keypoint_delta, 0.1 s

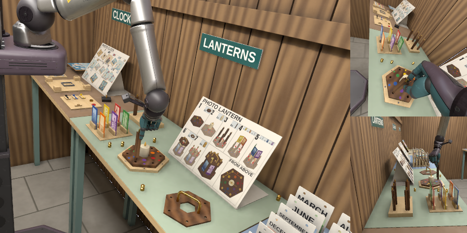R -51 503 1013, -16 99 7, 5 -6 100, 0, tips 14 35 124, 17 54 125, 6 43 68, -10 40 61, -20 37 57. Base. Camera 646, 6 37 93, 99 -16 0

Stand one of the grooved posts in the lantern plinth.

R500504500t504518494i503483493m500500500r500500500l501500500 B500500500
